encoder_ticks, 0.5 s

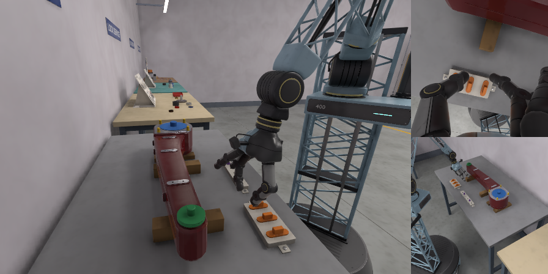R joints -14 42 -25 114 34 19 80, 706 -93 112, 18 -11 -98, -42 -91 3, 44, tips 0 -35 176, 30 125 157, 0 32 178, -30 125 157. Torso joints 573. Camera 1149 125 441, -72 -60 -34, -64 76 1
1892,2526,1768,3339,2430,2265,2956,44,0,-35,176,30,125,157,0,32,178,-30,125,157,573

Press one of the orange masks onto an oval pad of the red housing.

1804,2569,1690,3381,2454,2310,3096,44,0,-35,176,30,125,157,0,33,178,-30,126,157,573
